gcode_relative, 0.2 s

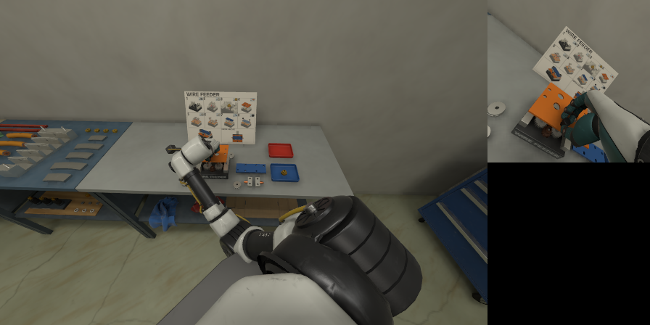R 539 -292 153, 14 -13 -98, 70 -69 19, 9, tips 15 35 124, 25 59 126, 6 58 125, -10 41 58, -22 41 52. Base. Head -43 47. Camera 52 -57 675, 50 -46 -73, -68 -74 0

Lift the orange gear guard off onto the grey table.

G91 G1 X-3.9 Y-18.3 Z3.5 A-0.6 B0.0 C0.0 S0.0
M100 (thumb) -0.1 1.4 -0.2
M100 (index) -0.6 -1.3 -1.1
M100 (middle) 0.7 -1.1 -0.3
M100 (little) -0.2 0.5 -1.3
